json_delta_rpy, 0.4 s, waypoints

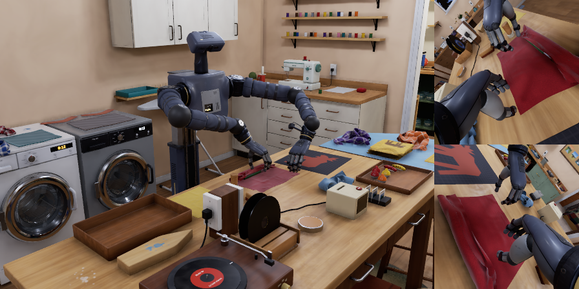R 459 -22 64, -1 0 -100, 81 58 -1, 44, tips 15 17 124, 21 76 126, 4 76 126, -12 77 122, -28 79 109. L 549 133 44, 0 0 -100, -5 100 0, 44, tips 15 -17 125, 21 -76 126, 4 -76 126, -13 -77 121, -27 -79 110. Base. Camera 1618 -1371 734, -70 65 -30, 69 73 -2

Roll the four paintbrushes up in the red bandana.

{"right": {"position": {"x": 42.2, "y": -36.0, "z": 0.0}, "rotation": {"roll": 0.2, "pitch": 0.0, "yaw": 27.0}, "thumb": {"thumb_x": 0.1, "thumb_y": 0.0, "thumb_z": 0.0}, "index": {"index_x": 0.0, "index_y": -0.1, "index_z": 0.0}, "middle": {"middle_x": 0.0, "middle_y": 0.3, "middle_z": 0.1}, "ring": {"ring_x": 0.0, "ring_y": -0.2, "ring_z": 0.0}, "little": {"little_x": 0.1, "little_y": 0.7, "little_z": 0.0}}, "left": {"position": {"x": -3.2, "y": 0.9, "z": -2.0}, "thumb": {"thumb_x": 0.2, "thumb_y": 0.0, "thumb_z": 0.0}, "index": {"index_x": 0.3, "index_y": -0.3, "index_z": 0.4}, "middle": {"middle_x": 0.0, "middle_y": -0.1, "middle_z": 0.0}, "ring": {"ring_x": 0.0, "ring_y": -0.1, "ring_z": 0.0}, "little": {"little_x": 0.0, "little_y": -0.2, "little_z": 0.0}}}
